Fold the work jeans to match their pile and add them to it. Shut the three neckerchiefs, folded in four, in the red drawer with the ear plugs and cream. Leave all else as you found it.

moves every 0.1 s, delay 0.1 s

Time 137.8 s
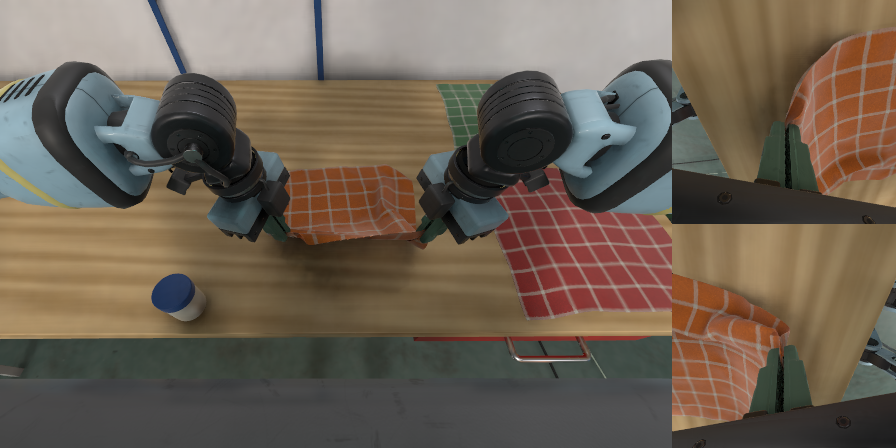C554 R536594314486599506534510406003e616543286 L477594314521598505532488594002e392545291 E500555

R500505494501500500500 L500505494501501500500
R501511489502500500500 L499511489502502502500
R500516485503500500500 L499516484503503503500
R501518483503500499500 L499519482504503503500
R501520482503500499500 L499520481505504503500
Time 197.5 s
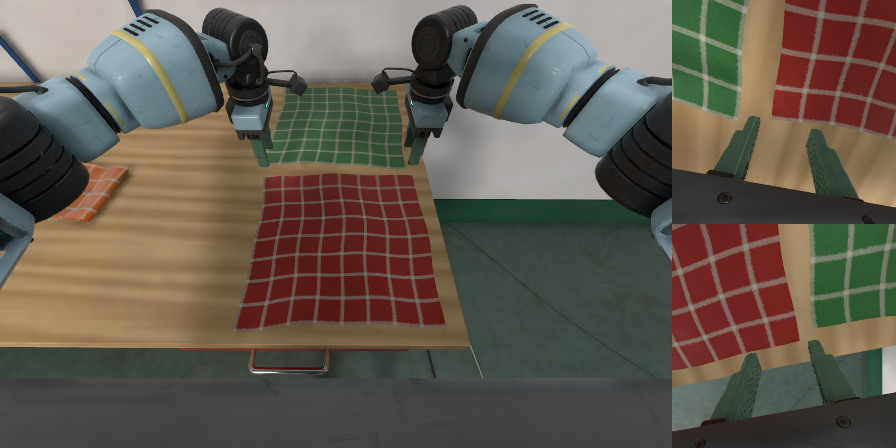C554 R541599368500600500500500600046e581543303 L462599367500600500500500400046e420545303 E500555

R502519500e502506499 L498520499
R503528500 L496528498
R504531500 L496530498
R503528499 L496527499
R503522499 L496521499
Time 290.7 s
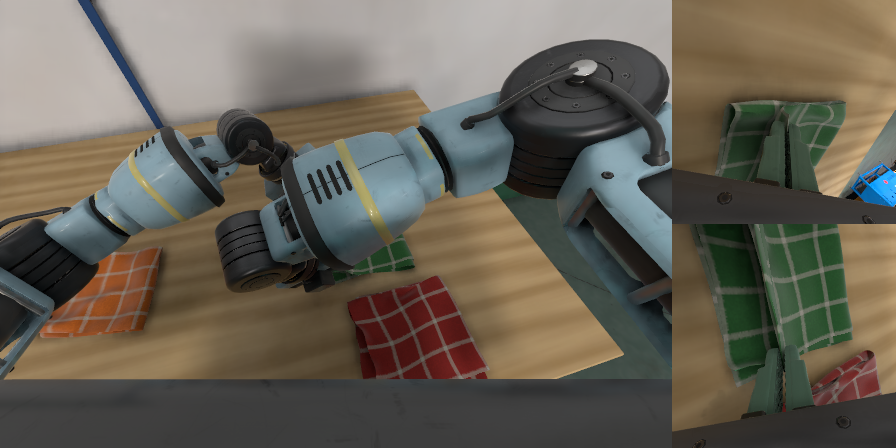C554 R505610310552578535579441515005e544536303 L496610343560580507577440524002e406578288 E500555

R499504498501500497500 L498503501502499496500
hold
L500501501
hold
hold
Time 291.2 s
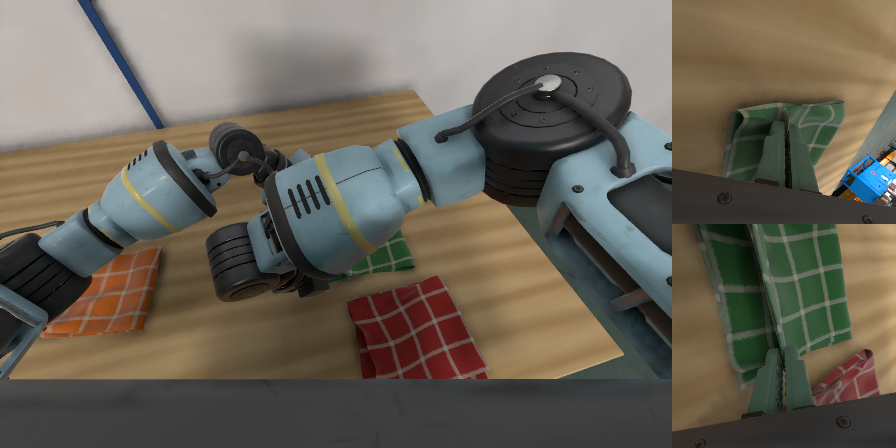C554 R504611310555575536577437514005e542537302 L496611342564577509573436523002e404579286 E500555

R496499501499500500522 L496499500500500500525
R492498504 L492498500
R489499505 L490497499
R489500505 L490497498
R490502503 L490496498
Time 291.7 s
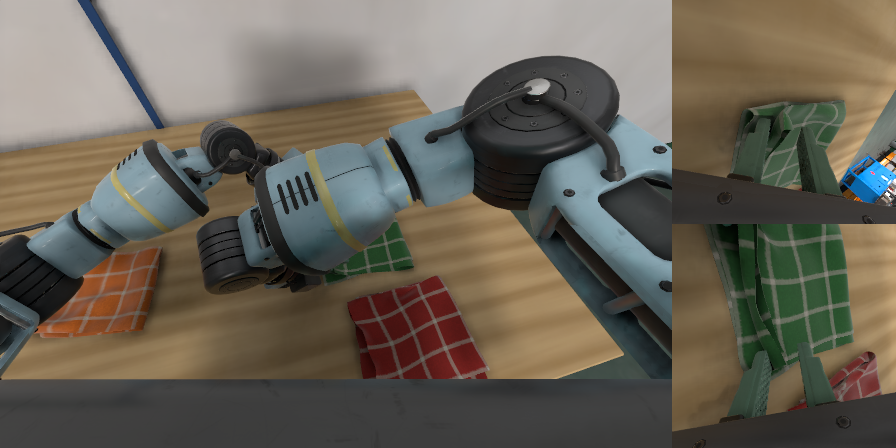C554 R500611312555576535577437514027e539537301 L492610342564577509573436523027e401579285 E500555

R492502501 L490495498
R495502496 L491495499
R498501491 L493495499
R501501489 L493496499
R501501489 L494497499
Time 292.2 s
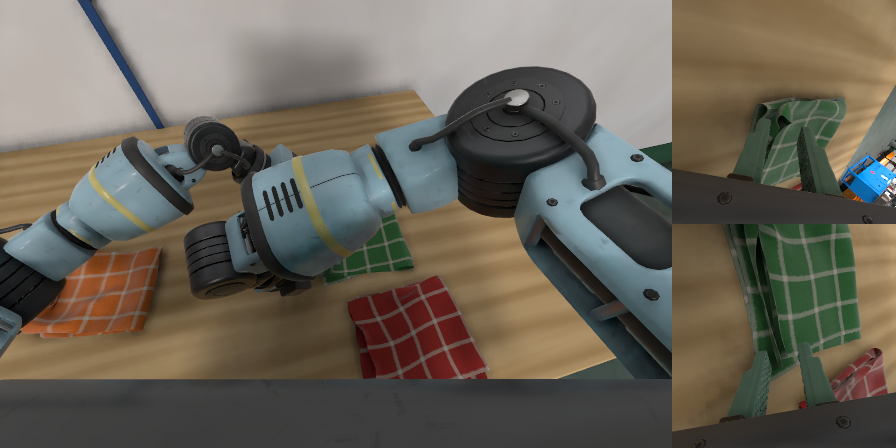C554 R498612309555576535577438514027e537539301 L487607341564577509573436523027e397577284 E500555

R501501488 L494497500
R500500488 L494496500
R500498489 L494496499
R499498488e497497499 L494496499
R498497488e494497498 L494496499
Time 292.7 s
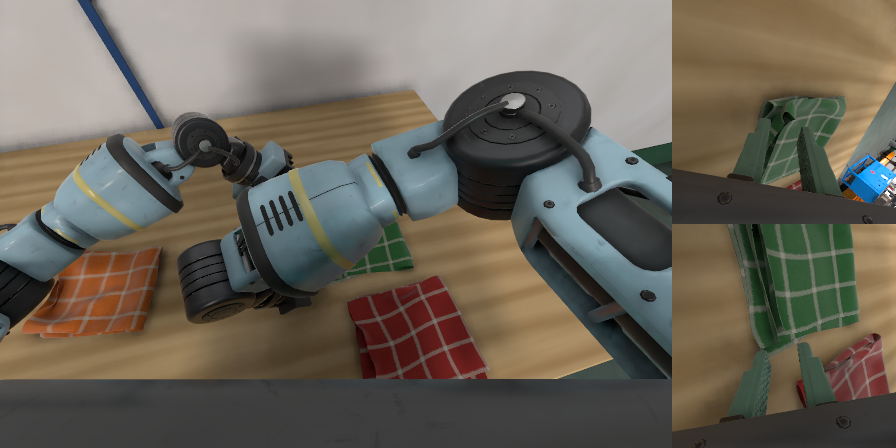C554 R498611303555576535577438514027e536539300 L484605341564577509574436523027e395576283 E500555

R498496489 L495496499
R498496489 L495497499
R498497490e500506500 L495497499
R499498494 L496498500
hold
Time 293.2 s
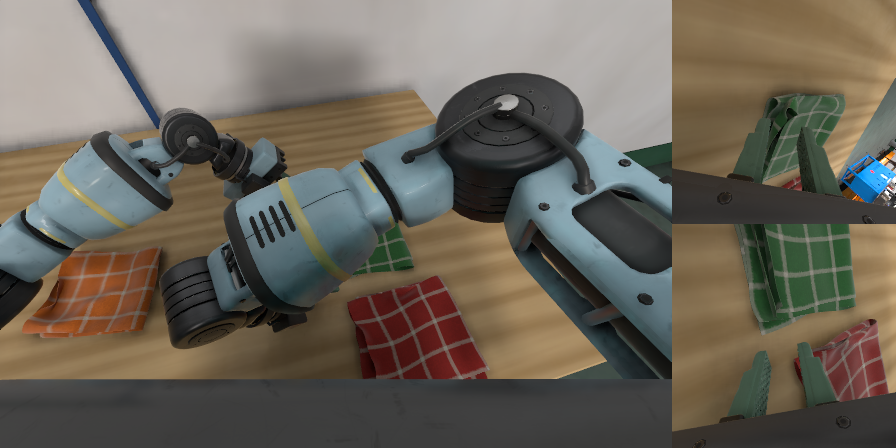C554 R497610297555576535577438514027e535540300 L481603340564577509573436523027e393575282 E500555

hold
hold
R503493493499500503500e506489502 L498496498498496501500
R506486487498499507500e511474503 L494492495495492503500
R508480487496498510500e520463504 L489487491493490504500
R510477492494496512500e528466504 L487486488493489504500
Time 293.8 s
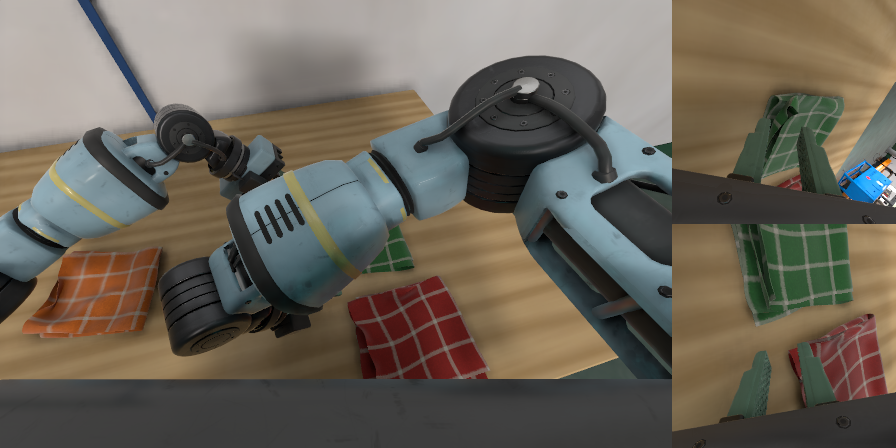C554 R499605294549580534581444517027e539530301 L479601339561579510573440532027e391573281 E500555

R512480498493492510500 L489488489494489504500
R516486503492488508500 L493493491494491504500
R522489508491487507500 L494495492494492504500
R528490510491487507500 L494495491495492504500
R533490511492487507500 L494495490495492503500
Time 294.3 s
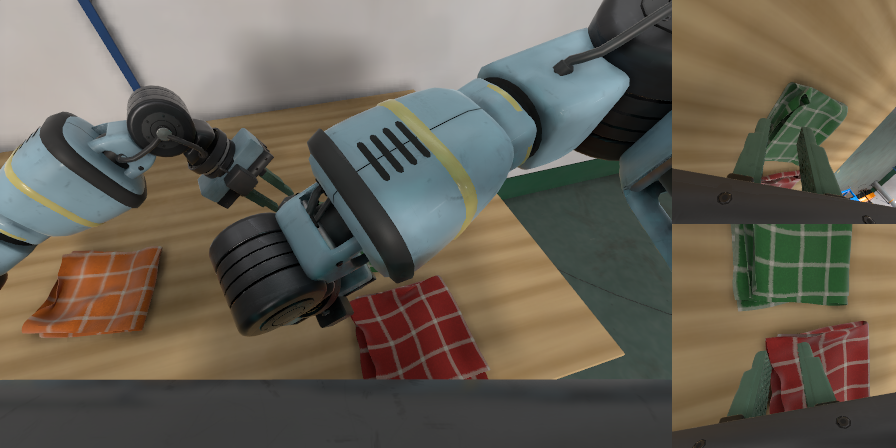C554 R508596295528592529584462539027e565523303 L474596333553584512569449552027e387569280 E500555

R535490512493488506500 L494495490495492503500
R536491513493489506500 L495495490496493503500
R536491513493490505500 L495496490496494503500
R537491513494490505500 L494496490496494502500
R536491513494491505500 L494495490497495502500
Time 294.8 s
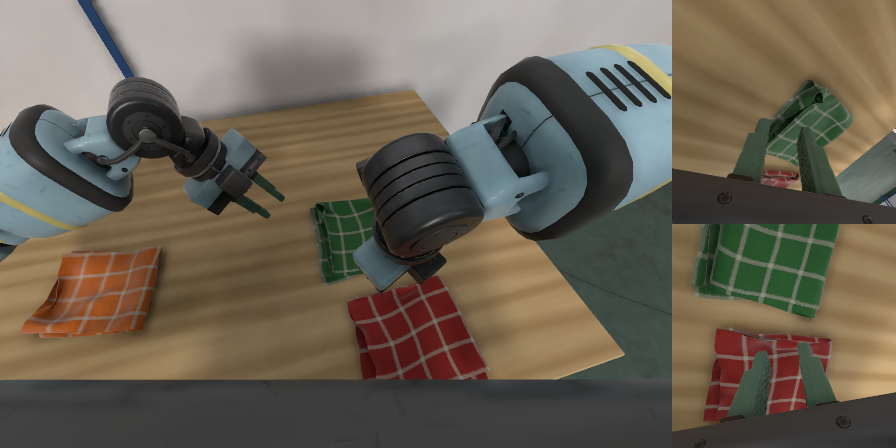C554 R527591301511597520576479561027e599523295 L471593328546588512563458565027e384567279 E500555

R536492513494491504500 L495495490497495502500
R536492513495491504500 L495496490497495502500
R532492512495493504500 L496497491497495502500
R526494511496494503500 L497497493497496502500
R519496508497495502500 L497498495498497502500
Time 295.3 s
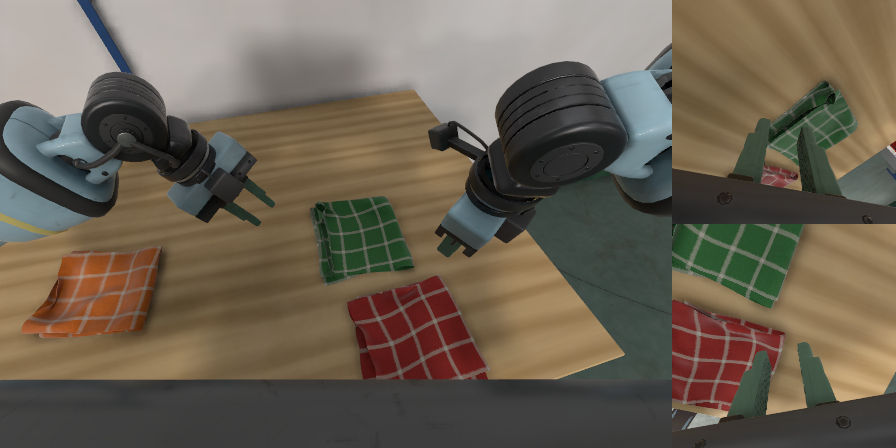C554 R546586308500599511567492574027e621527281 L468591322542590512558463573027e383565279 E500555

R513497505498497501500 L498499496499498501500
R507498503
hold
hold
L500500500
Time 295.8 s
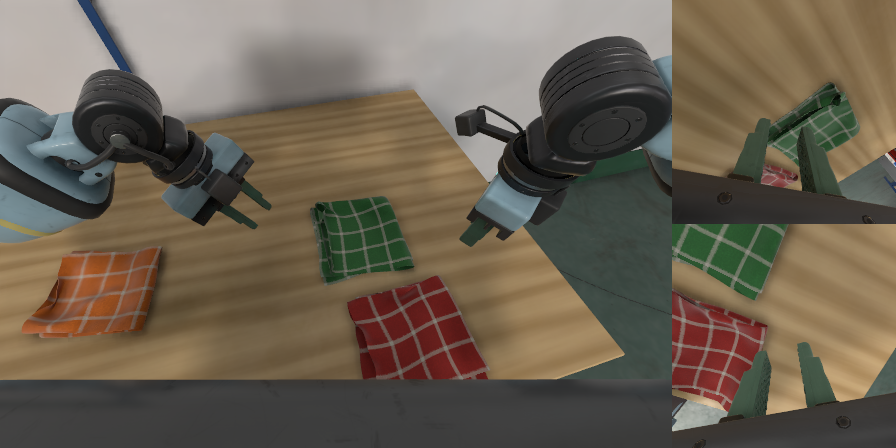C554 R551585310498600508564495577027e624527278 L468590321541591512556465575027e382565278 E500555

R499501501500499500540 L501500500499499500540
R497503506500496502540 L507501501498496500540
R494506511499492504538 L514502503496493500540
R491509517499488506500 L520503505495489500540
R489511520499486508500 L524504505494486500540
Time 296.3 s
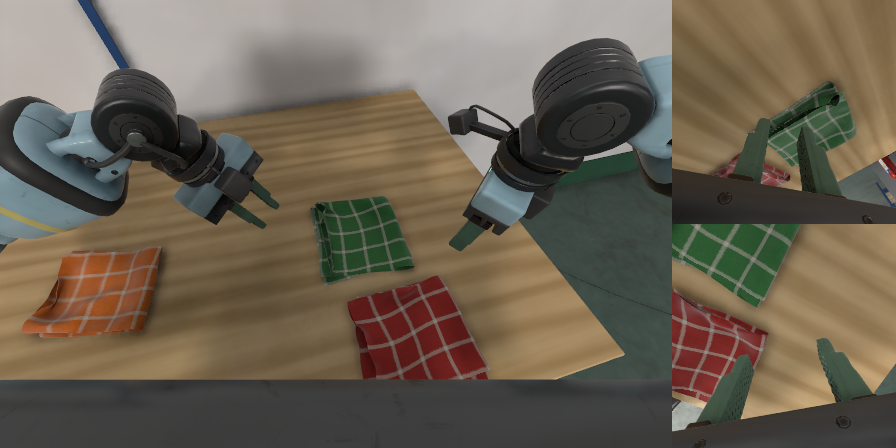C554 R549588315491599507555499583070e623530279 L473591322540591511548469582027e387566282 E500555

R489512520499485508500 L525504505494485499540
R489511518499485508500e495508506 L524505505494486499540
R488510517499486508500e495508506 L522505505493486500540
R489510516499486508500e493509507 L521505504493485500530
R489511514499485508500 L520505504494485500500
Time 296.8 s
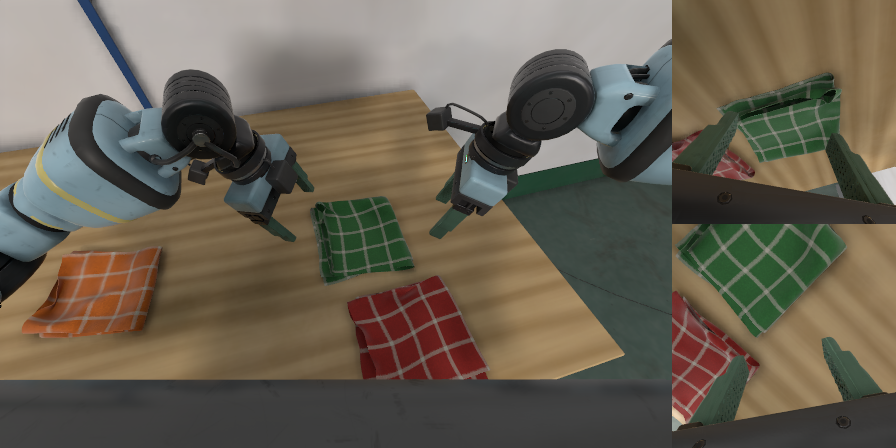C554 R543594325476597499529508595070e620535283 L486594325537592510522480595099e399568289 E500555

R490510513500485508500 L519506504494486499500
R491511510499485508500 L517506503494486499500
R489510508499485508500 L517506503494486499500
R486514508501487509500 L520509504494487499500
R483517508503488510500 L523513505495488498500
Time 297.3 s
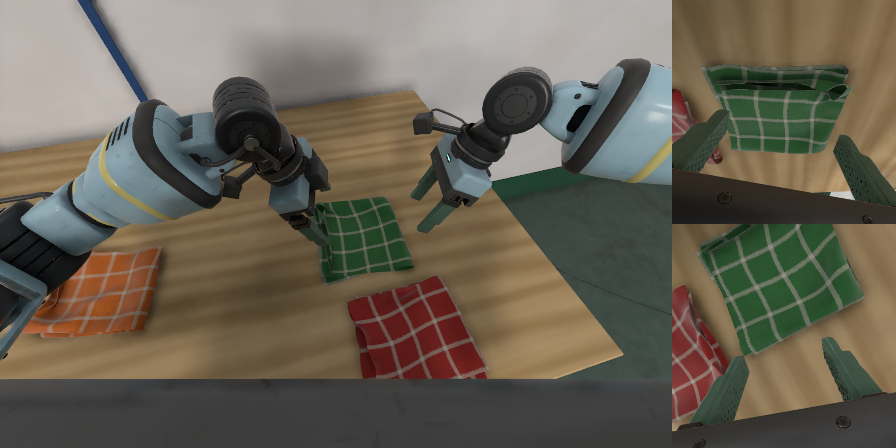C554 R536601330462592490500511599070e615543287 L496598328537593509496491600100e410571293 E500555

R480519506503489510500 L524516505496488498500
R478519504503489510500 L523517504496489497500
R481518503504489510500 L519517504497490497500e521525494
R485517501504490509500e493515503 L513518503497491497500e524537486
R489516500503493506500e494510502 L508519501498494499500e517528487
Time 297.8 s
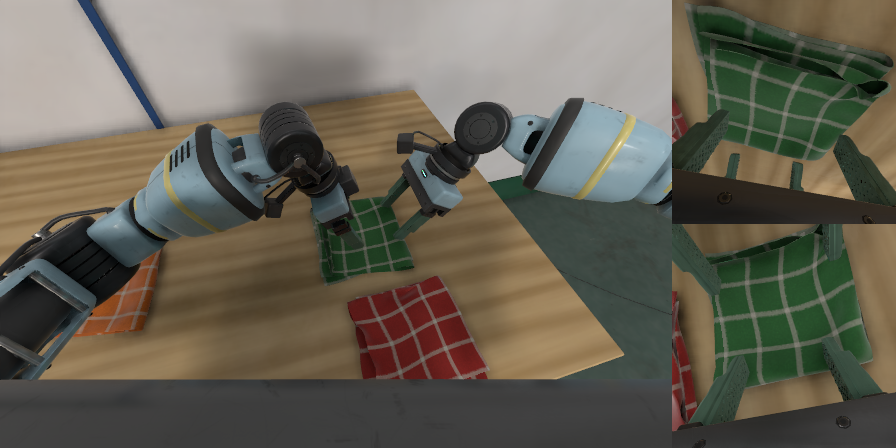C554 R526611332449585486478503597070e610553289 L507607330539591510476500597100e422582290 E500555

R492513500 L505517501e507513492
R495511499501499500500 L503514501
R497508500 L501511500
R499505500500499500500 L500508500
R500503500 L500505500
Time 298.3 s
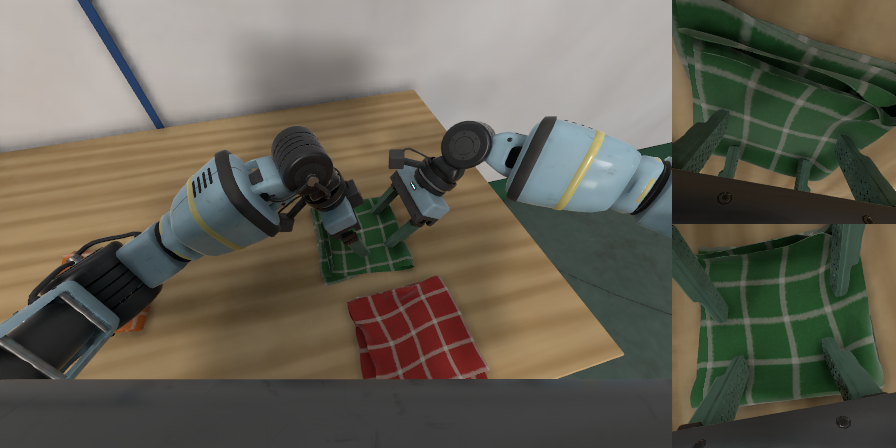C554 R524616333448584485474500597070e608556290 L509614330539592511474500596100e424587288 E500555

R500502500 L500503500
R500502500500500500500
hold
hold
L493500499
L487500497
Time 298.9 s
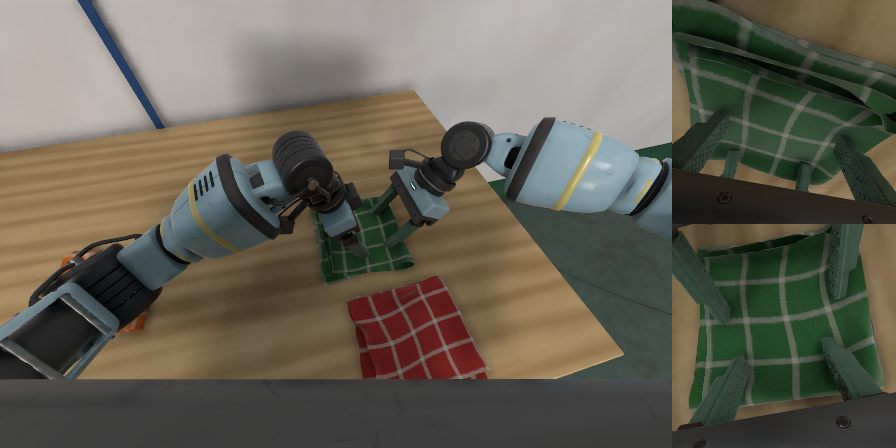C554 R524616333447584485473500596070e608556290 L508615330539591511474500596100e423587287 E500555

L484500496
L485500496
L485500496
L485500496
L485500496
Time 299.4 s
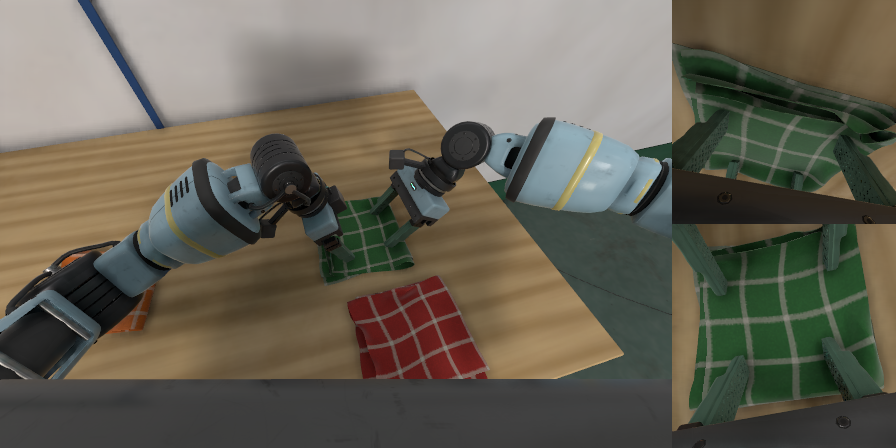C554 R524616333447584485473500596070e608556290 L500615328539591511474500596100e415588285 E500555

L484500497
L485500497
L486501497
L492501497
L497500499
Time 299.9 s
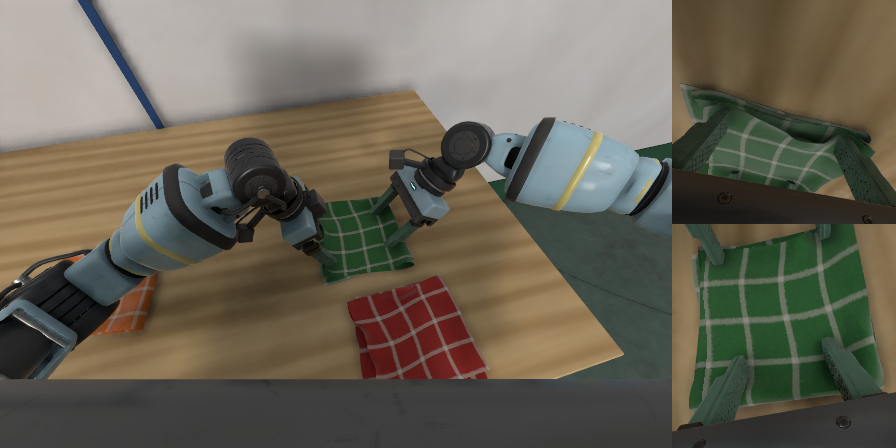C554 R524616333447584485473500596070e608556290 L492615326539592511474500596100e408589282 E500555

hold
hold
hold
R504492501501500498500 L493495499499500501500
R508483502501501496500 L487489497499500503500
R510479503504503495500 L484486496500501505500
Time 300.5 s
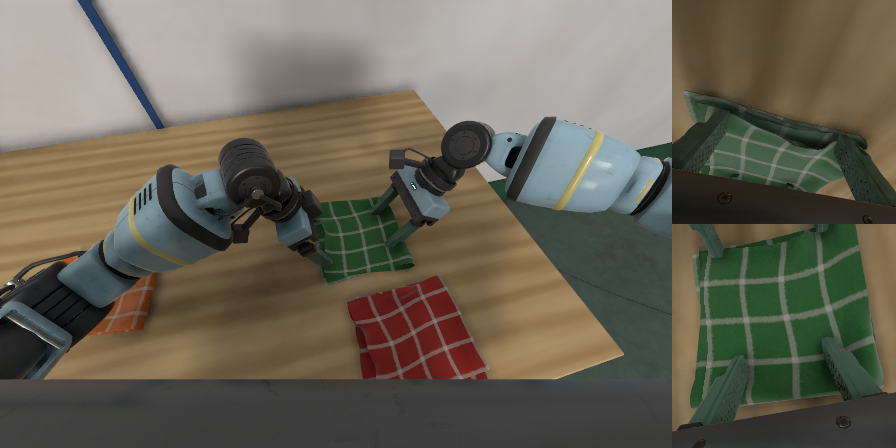C554 R525614333449585486474500596070e609554290 L489613325538592510474500596100e407587282 E500555

R511481503507505494500 L484486496501503506500
R511483504510507493500 L485487497501505508500
R511484505512509493500 L485486497501505509500
R513484506512510493500e510481494 L485484497501505509500
R515483508512510492500e508480495 L483481497501505509500
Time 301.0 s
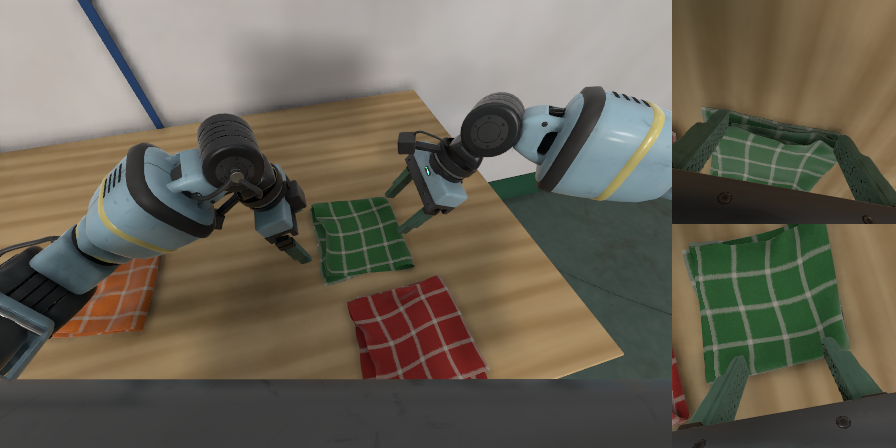C554 R531604335459591507485486598070e615544286 L481605323525596510481495598100e404581285 E500555

R516481509512509492500e507482495 L481479497501505509500
R517480509512509492500 L479478498501505509500
R516482509510509493500 L481479498501505508500e490475508
R515484508509508494500 L483481498501504507500e488471507
R511488506507505496500 L487486498501503506500e491477505
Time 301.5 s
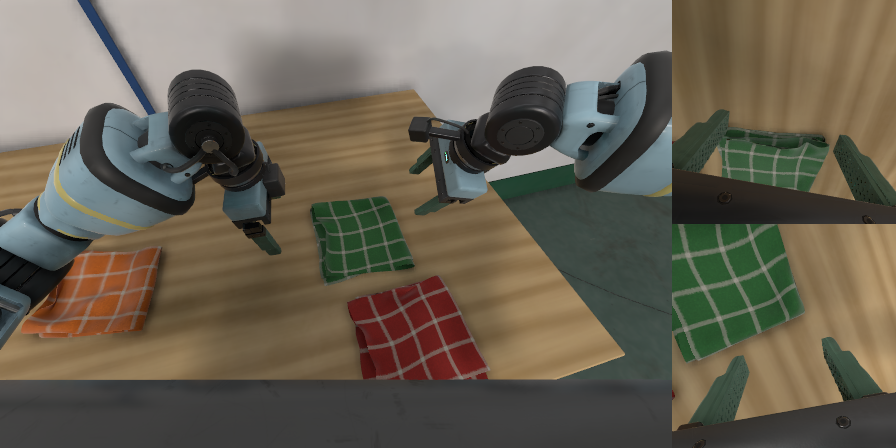C554 R539593340475591532499467594070e619536284 L471594322511599510491491599100e399569289 E500555

R508491505504503497500 L491490499500502504500e494484503
R504496502502502498500 L496495499500501502500e497491501
hold
L500501500
hold
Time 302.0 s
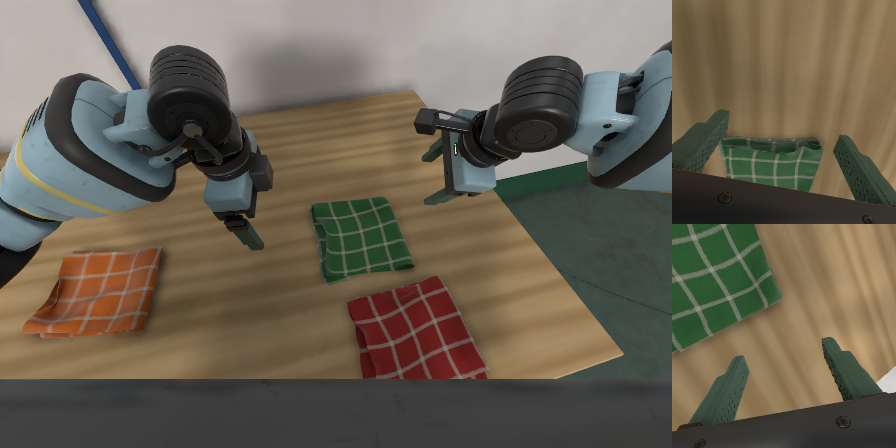C554 R542591342481590539502461592070e620535283 L468591321506599511494489599100e398565290 E500555

hold
B496499501
B489496503
B481493506
B474491508
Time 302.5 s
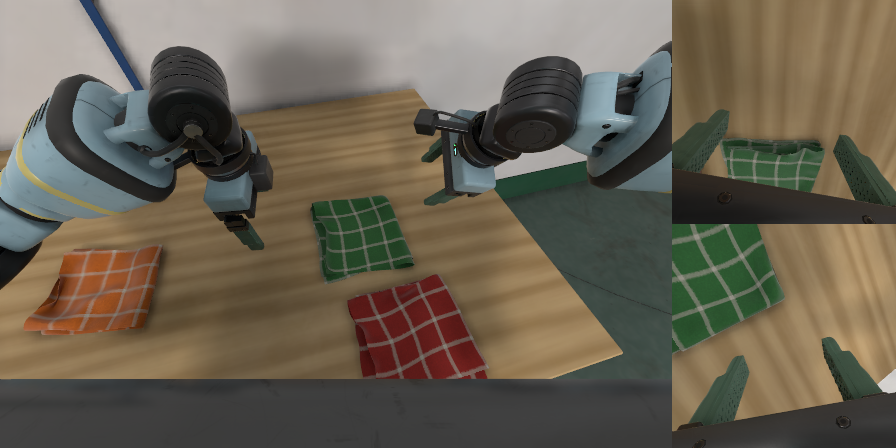C554 R542591341481590538502461592070e620535281 L468591321506599511494490599100e398564288 E500555

R501499499 B467489510
B460487513
B454485515
B448483516
B444481517
